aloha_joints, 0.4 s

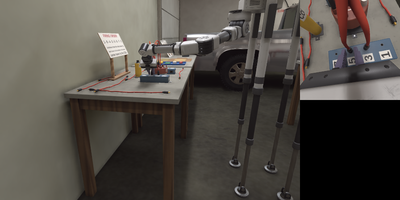R joints -59 75 87 73 -116 -80 81, 805 85 867, 0 -66 -75, -100 0 0, 24. Torso joints 663. Base. Camera 450 1411 1102, 26 -92 -31, -96 -26 -3
[-1.037, 1.315, 1.523, 1.270, -2.028, -1.396, 1.416, 0.22, 0.663, 0.000, 0.000, 0.000]

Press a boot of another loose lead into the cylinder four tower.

[-1.101, 1.363, 1.543, 1.335, -2.019, -1.403, 1.387, 0.40, 0.664, 0.000, 0.000, 0.000]
